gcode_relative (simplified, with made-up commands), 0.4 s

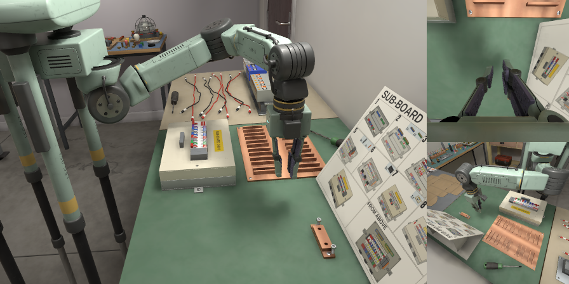R 673 -241 105, -1 1 -100, 100 1 -1, 19. Base. Camera 521 -891 527, -1 88 -47, 100 -2 -6

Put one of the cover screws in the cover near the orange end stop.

G91 G1 X39.4 Y-101.1 Z-14.4
